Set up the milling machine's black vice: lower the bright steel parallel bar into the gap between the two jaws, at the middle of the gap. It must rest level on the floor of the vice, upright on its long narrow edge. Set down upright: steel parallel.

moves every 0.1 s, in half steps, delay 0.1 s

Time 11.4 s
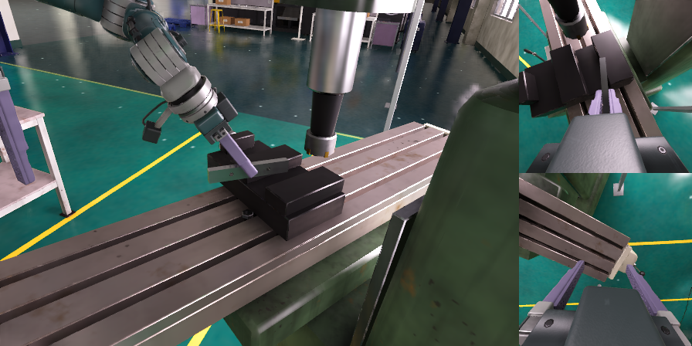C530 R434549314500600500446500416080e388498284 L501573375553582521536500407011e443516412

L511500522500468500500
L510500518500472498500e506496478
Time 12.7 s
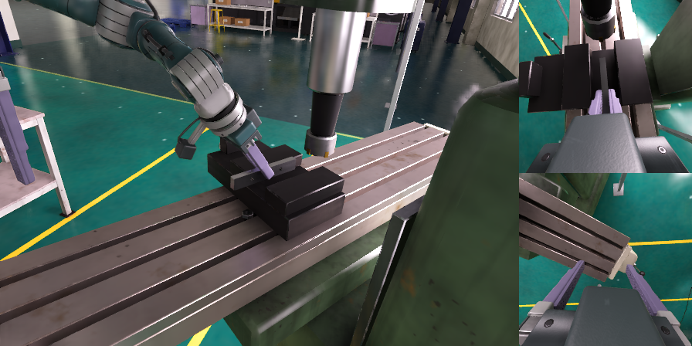C530 R434549314500600500446500416080e388498284 L509580384546582533558500419011e444518403

L545518530
L528514519
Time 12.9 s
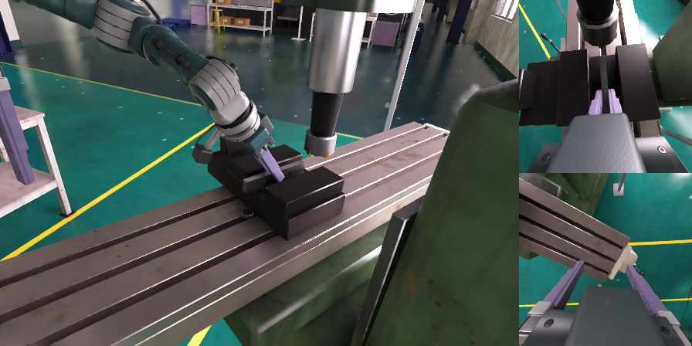C530 R434549314500600500446500416080e388498284 L515583388546582533558500419011e444518399

L514506507502500498500
hold
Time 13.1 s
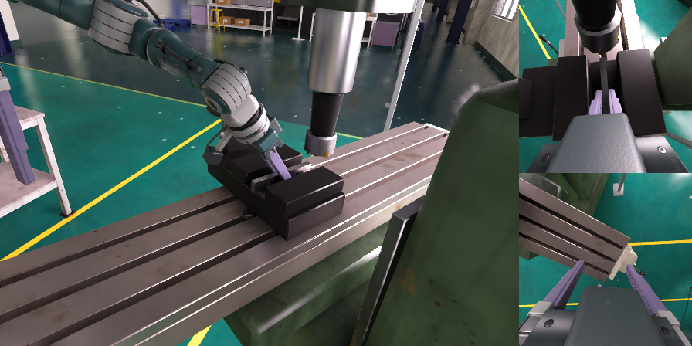C530 R434549314500600500446500416080e388498284 L518585390546582533558500419011e444519396

hold
hold
